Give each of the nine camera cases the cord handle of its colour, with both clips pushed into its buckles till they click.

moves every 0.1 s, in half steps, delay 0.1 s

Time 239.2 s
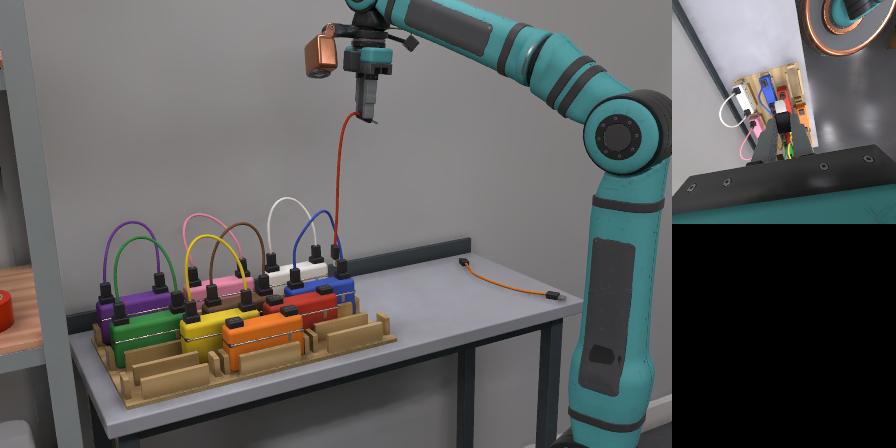C516 R508548615492600496543500410019

R431534473
R448534481
R465528488
R481516492
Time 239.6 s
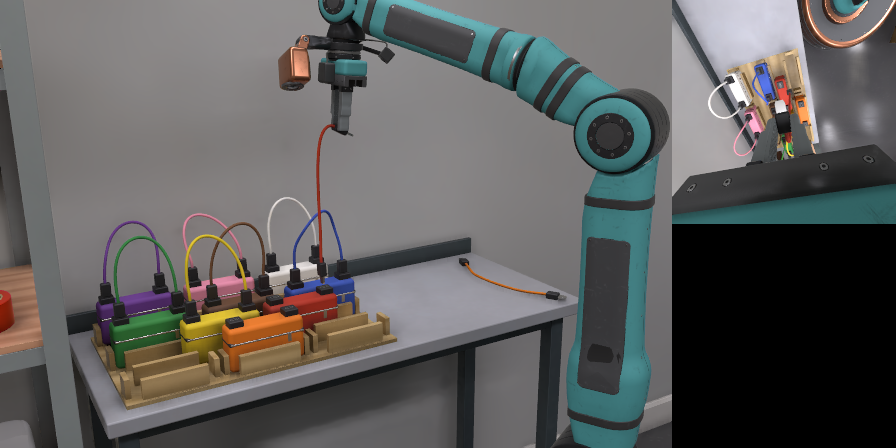C516 R498553612491600496543500410019

hold
hold
hold
hold
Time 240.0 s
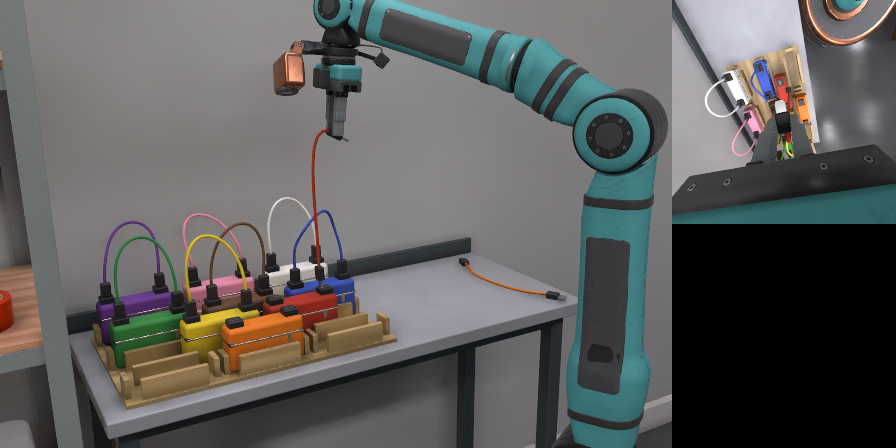C516 R497555611491600496543500410019

hold
hold
R504498500
hold
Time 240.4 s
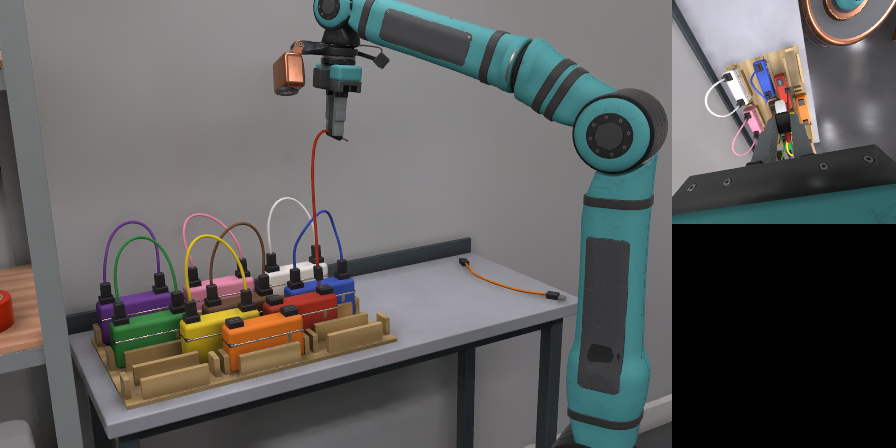C516 R497555611491600496543500410019

hold
hold
hold
hold
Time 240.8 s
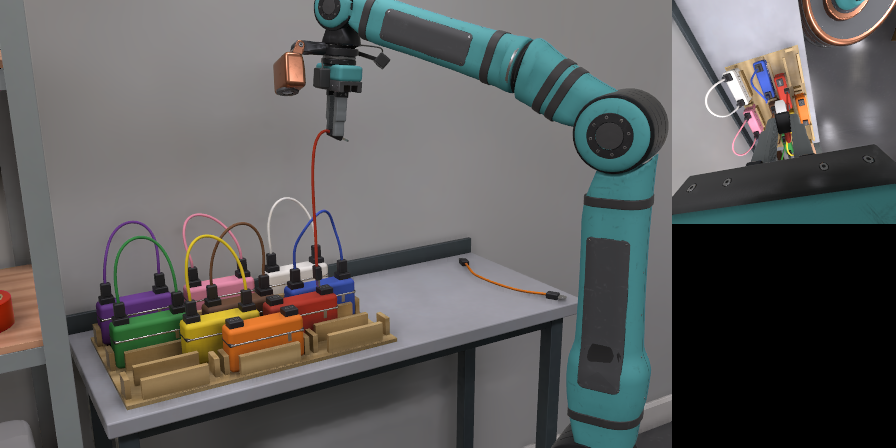C516 R497555612491600496543500410019

hold
hold
hold
hold
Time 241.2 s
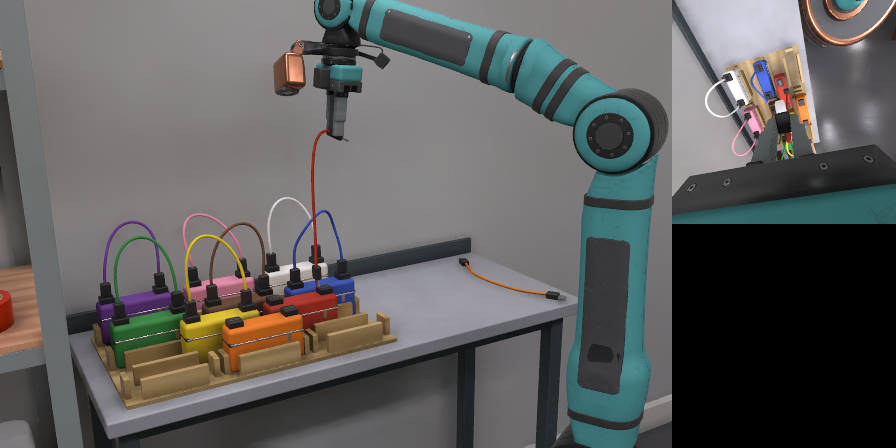C516 R497555612491600496543500410019

R502506500500498500500
R500516498
R489534495498496504500
R475550489497498508500
R454572487493502515500
